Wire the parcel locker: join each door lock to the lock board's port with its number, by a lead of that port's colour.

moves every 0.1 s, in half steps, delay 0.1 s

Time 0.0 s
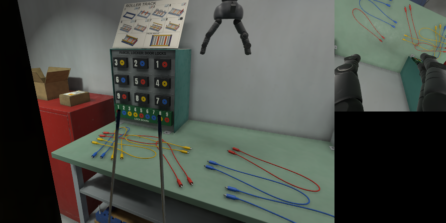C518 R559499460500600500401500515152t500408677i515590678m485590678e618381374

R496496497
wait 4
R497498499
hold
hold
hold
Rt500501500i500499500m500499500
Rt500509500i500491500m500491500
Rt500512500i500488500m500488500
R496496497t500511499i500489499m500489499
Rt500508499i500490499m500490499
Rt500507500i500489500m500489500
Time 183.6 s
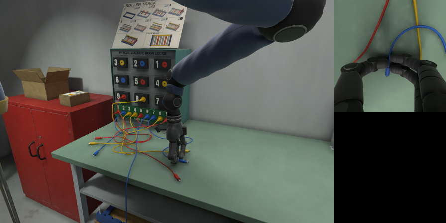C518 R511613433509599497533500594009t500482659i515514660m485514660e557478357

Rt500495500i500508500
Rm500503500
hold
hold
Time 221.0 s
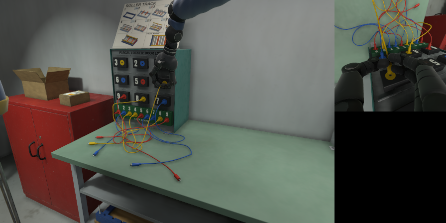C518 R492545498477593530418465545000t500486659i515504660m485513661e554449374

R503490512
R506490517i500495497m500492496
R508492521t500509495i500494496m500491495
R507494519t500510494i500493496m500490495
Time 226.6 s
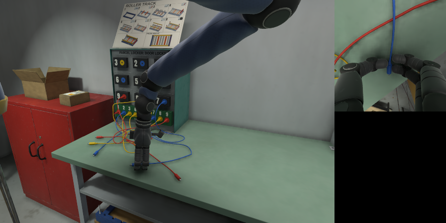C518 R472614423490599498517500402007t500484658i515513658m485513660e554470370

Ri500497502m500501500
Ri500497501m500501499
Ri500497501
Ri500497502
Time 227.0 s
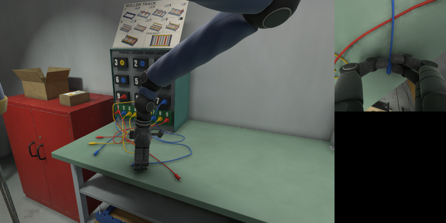C518 R472614423490599498517500402006t500483658i515509658m485514660e554471370

R496500502i500497502
Ri500497502
Ri500497501
R497502499t500501500i500500501
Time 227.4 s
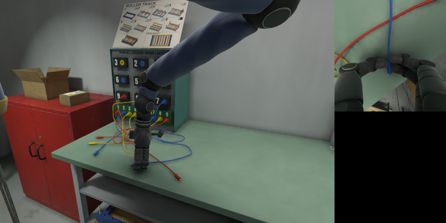C518 R472614423490599498517500402005t500482658i515506659m485514660e554470370

Rt500506498i500498499m500496498
Rt500510495i500495497m500493496
R496492502t500512493i500493496m500490495
R495480503t500511494i500493497
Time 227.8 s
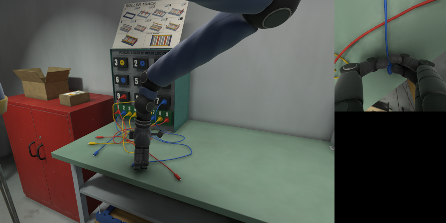C518 R472614423490599498517500402001t500485657i515505658m485513659e554470370

R488458512500506500500t500510495m500491496
R479440521502514499500t500507497i500496499m500494498
R467426538503530501500t500506497
R458418551502548504500t500505498i500497499m500495499e494470520
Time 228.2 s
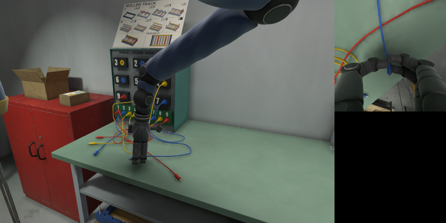C518 R469605427489599500510501401000t500486658i515504659m485513660e554466372

R450416562500562504500t500506497i500496498m500494498e490470531
R445418570501568506500t500508496i500495497m500493497e486476536
R441420577500570509500t500509495i500493497m500491496e483478539
R440420579500574509500t500510494i500493496m500490495
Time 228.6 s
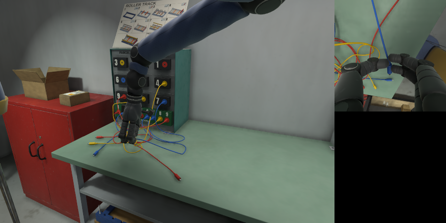C518 R459588441487599506465501406000t500486659i515504659m485513660e550460380

R440428579501572511500t500511493i500492495
R440428584502574513500t500512493i500491495m500489495
R442430587500572513500
R443432589499572516500e471486547
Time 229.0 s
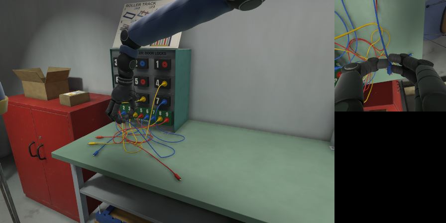C518 R446572458484598514423496437000t500486659i515504659m485512660e544457391

R445436590497572517500t500513493e468490549
R445436595498574519500e469494546
R447442594498570519500m500489494e470502543
R450440599499570521500e464500546
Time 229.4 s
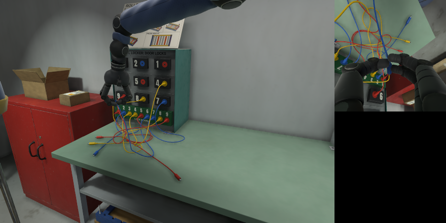C518 R435559478481596521403484484000t500486659i515504660m485512661e537455402

R456446603497568521500e467502542
R462450607497564521500e462504545
R474458603498552519500e465506539
R484466601501542515500e464508537
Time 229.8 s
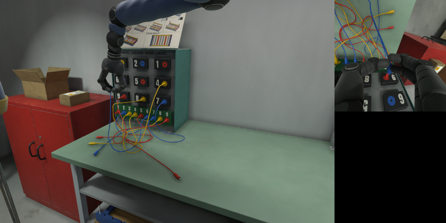C518 R427549501478593528410470530000t500486659i515504660m485512661e528455412

R497476588500526509500e472502529
R507488570500512504500
R510492549503504501500
R508496527503502501500
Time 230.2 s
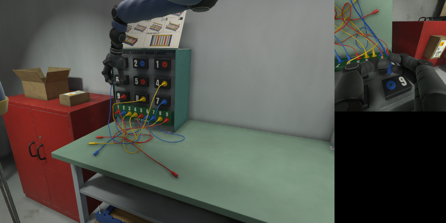C518 R427545518477593530418465545000t500486659i515504660m485512661e522454417

R505498511t500511493i500492495m500490495
Rt500507496i500495497m500493497
R497498499502500499500t500506496
hold
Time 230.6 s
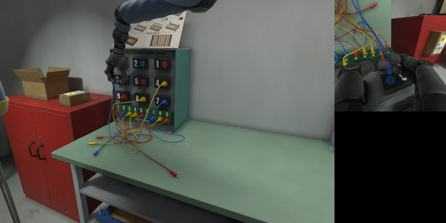C518 R428545521477592531418464545000t500486659i515504660m485512661e522455417

Ri500495497
R500498504
R502496510501496497500
R503496516
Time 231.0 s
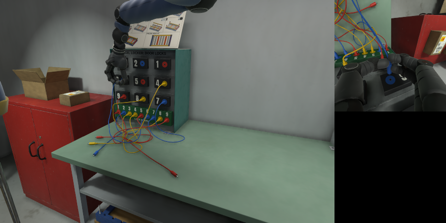C518 R428545522477592532418464545000t500486659i515504660m485512661e522455418

R506496522502496499500
R505498520
R504496514
R503494512
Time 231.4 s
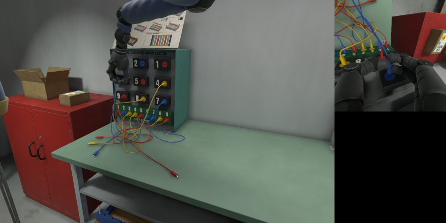C518 R430545526477592532417464543000t500486659i515504660m485512661e521455419

R503492512
R504490514t500507496
R507490519t500509495i500494497m500492496
R507494519t500510494i500493496m500491495
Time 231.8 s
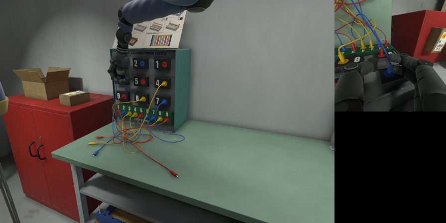C518 R431544528477592532417464543000t500485659i515504660m485512661e520454419

R505496515t500512493m500490494
R507496514t500513492i500491495m500489494
Rt500514491i500491494
hold
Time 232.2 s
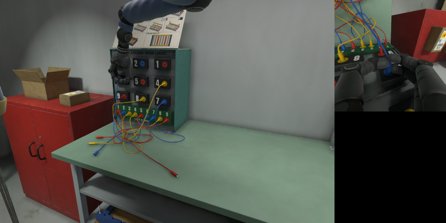C518 R431544529477592532417464543000t500486659i515503660m485512661e519454420

hold
R503496507t500513492i500492495
R500496500t500506495i500501498m500496496
R499498498t500496498i500512500m500505498e502490499
Rt500492499i500517500m500509499e500494500
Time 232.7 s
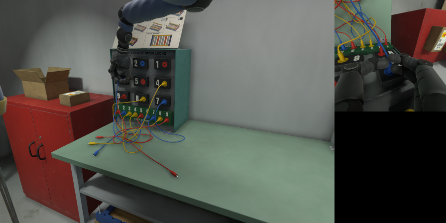C518 R431544529477592532417464543000t500486659i515505659m485512661e520454419

Rt500490500i500517501m500509500
R496494495t500493501i500511501
R493488481t500498501i500504501
R494480463
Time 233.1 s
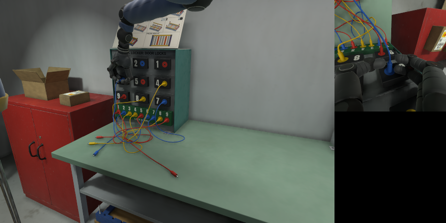C518 R431544528477592532417464543023t500476658i515522660m485521660e521453419

R499488432t500501500i500499500
R507502404497504499500m500499500
R522522388492516502500e551518445
R532536385486528504500e553522439
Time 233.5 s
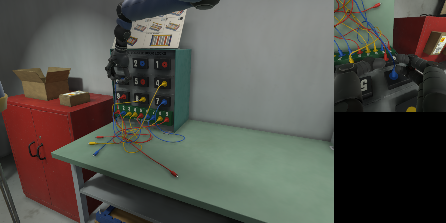C518 R433543512478592532418465545022t500477658i515522660m485522660e530454409

R542548387481540507500e546528443
R549554393477548507500e540532445
R553558397474556506500e537534447
R556558398473560504500e535528448
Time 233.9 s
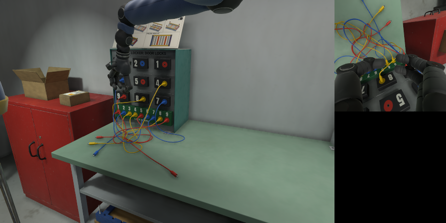C518 R443553489482595526437469571022t500477658i515522660m485521660e539460397

R558560399475562503500e532504451
R563560404479562501500e530492452
R567562404479562499500e532502447
R567562404479562497500e529494453
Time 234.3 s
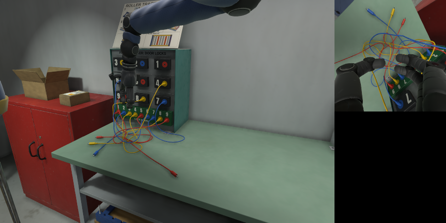C518 R456566468490598516477482595022t500477658i515522660m485521660e547461387

R567562408480562496500e524494458
R568562410482562495500e525510450
R567562413484562494500e523528447
R571564411483562493500e523532445
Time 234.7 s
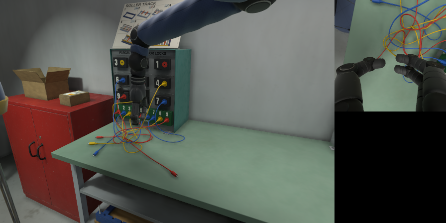C518 R471580449497600506521494598022t500477658i515522660m485521660e552462376

R570566414485560492500e519534447
R566562420489556490500
R545542445494538492500
R522520472496518495500e506524475
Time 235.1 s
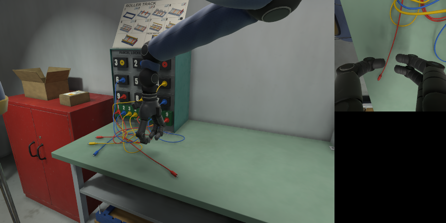C518 R486594431503600497559501581022t500477658i515522660m485521660e556469365

R509510487496508497500e502530481
R509510487498508496500e501540475
R508510485498508496500e502548468
R508510485499506498500e500566458
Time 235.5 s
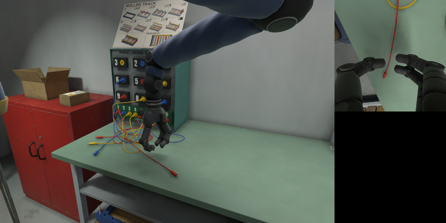C518 R490597428505600495566501576022t500477658i515522660m485521660e556476361

R510512484499506498500e496584449
R514512482499508498500e497572451
R515512484499508498500e500540462
R516516483499506498500e502522468
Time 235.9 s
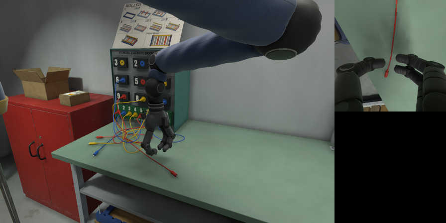C518 R493600425505600494569501572022t500477658i515522660m485521660e556489352

R523526474498508496500e503526459
R526532466498508496500
R518524474501506497500
R508512485e505492487
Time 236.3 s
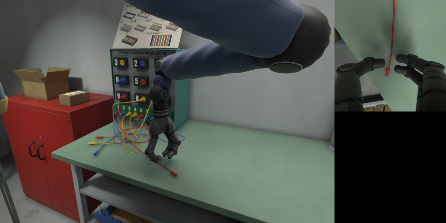C518 R498606419506600492573501568022t500477658i515522660m485521660e556493345

hold
R497498499499500498500
hold
hold
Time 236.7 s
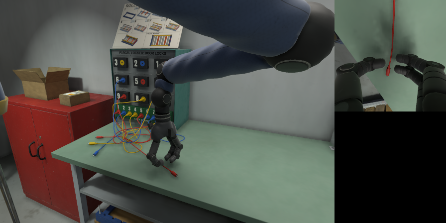C518 R499607418507599492574500568022t500477658i515522660m485521660e557492346

R504500494500502500500
R507506488500504500500
R514512482500508500500
R518518478500508500500t500504500i500496500m500496500
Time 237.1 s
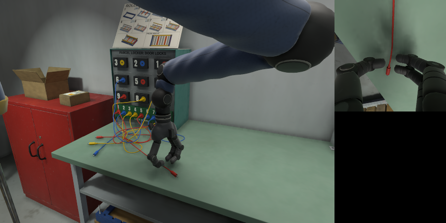C518 R500608417507599492575500566022t500477658i515522660m485521660e557492343

R520522477500508500500t500505500i500495500m500495500e508494470
R517522479i500495500m500495500e510482480
R511516486502502499500t500503500i500495500m500495500e509476491
R505508491t500503500i500495500m500495500e506482495
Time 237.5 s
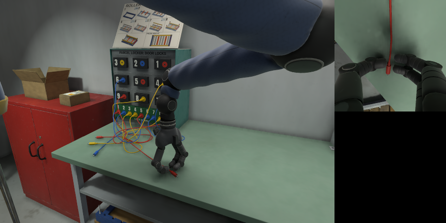C518 R504613412506599492578500563012t500482658i515517660m485516660e559489340

R499502494t500503500i500496501m500495500e504484500
Rt500504500i500496501m500495500e502488504
R497500499t500498500i500496501m500501500
Ri500496501
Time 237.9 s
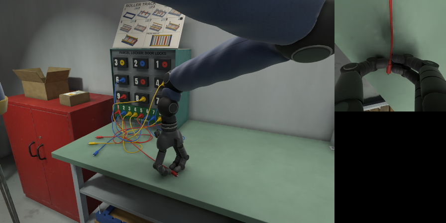C518 R505614412507600492578500562005t500484659i515511659m485512661e559487340

R496500497i500496501
Ri500496501
Ri500496501
Ri500496501
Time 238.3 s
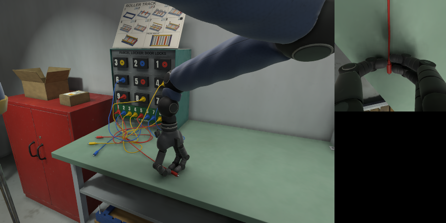C518 R505614412506600493578500562006t500482659i515506659m485514660e559487340

Rt500506498i500499499m500496498
Rt500510495i500496497m500492496
Rt500514493i500493495m500489495
Rt500510495i500494497m500492496
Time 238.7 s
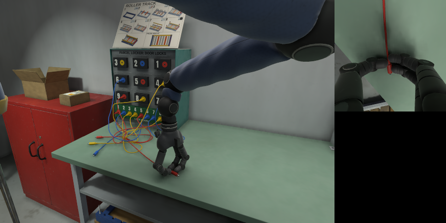C518 R505614412506600492578500562002t500485658i515504659m485513660e559487340

Rm500491496
R496496500t500510495i500494497
R496486502m500490496e500504496
R494474505e499520483
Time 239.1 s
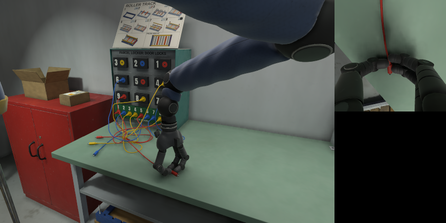C518 R505613412506599492578500563000t500486658i515504659m485513660e559487340

R486452513501492502500t500507497i500495498m500492497e500502496
R475434523502482504500t500506497i500496498m500493497e508458521
R467428538504474505500e509436538
R461432543505468506500e506446535
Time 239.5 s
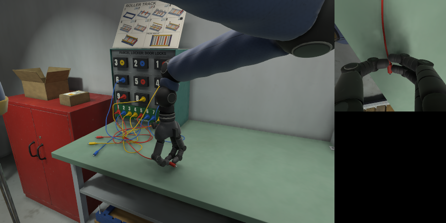C518 R501601417505600495570500571001t500486659i515504660m485513661e560481344

R460434546506462508500t500508496i500495497m500492496
R452426558511450508500t500509495i500494496m500491495
R441418572513440509500t500510494i500493496m500490495
R433416583515436508500t500511494i500492496m500489495
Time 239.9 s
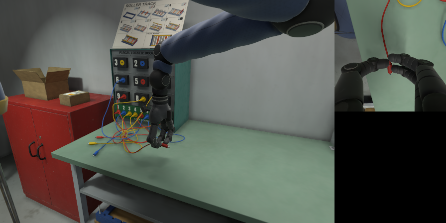C518 R491587429499600503542498591000t500486659i515504659m485513661e560474351

R429416589516432506500t500512493i500491495m500488494e491474551
R433422592518434505500e489470552
R435424595520434504500m500487494
R435426597521434501500
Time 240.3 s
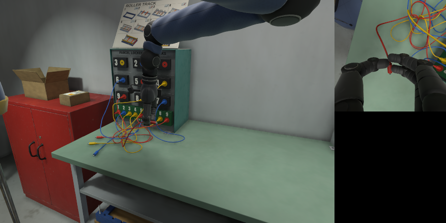C518 R476570449492599513494486599000t500486659i515503660m485513661e557468363

R438428598521436499500
R441434599523436498500t500513493e482478551
R443436604525436497500e481478549
R448440609526440494500e478484551
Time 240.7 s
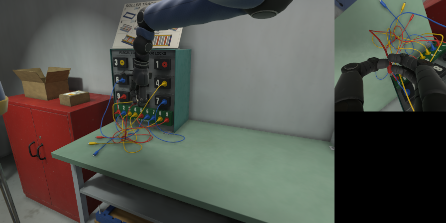C518 R464556471485596523450472582000t500486659i515503660m485513661e552463376

R455442615526442494500e473482555
R466454611522452494500
R481462609520464495500
R496474595514478496500
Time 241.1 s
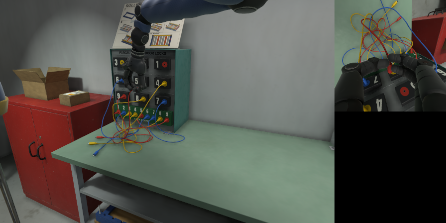C518 R456546495479593531424464554000t500486659i515503660m485513661e545460389

R509486575507488497500
R512494548
R508498525t500512493m500488494e494498510
R502498510t500509495i500494496m500490495
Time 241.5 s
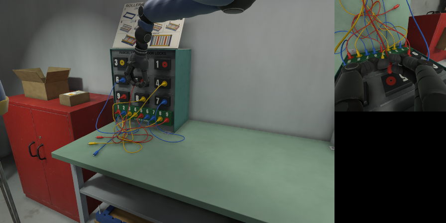C518 R459545507478592532420464549000t500486659i515503660m485513661e542459394

Rt500506496i500496497m500492496
hold
hold
hold
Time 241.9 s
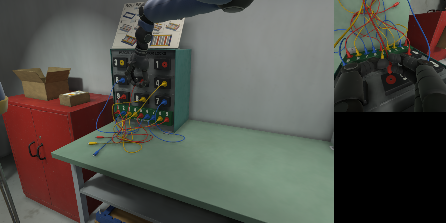C518 R459545507478592533421464549000t500486659i515504660m485513661e542458394

R502496504502498499500
R504496509502496499500
R505496515502496499500
R506496517502496499500
R506496517
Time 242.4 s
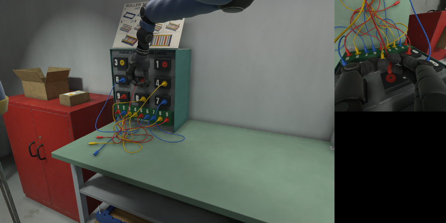C518 R460545510478592533419464546000t500486659i515504660m485513661e542458395

R504496514
R501494511
R502490513
R505490515t500508496i500495497
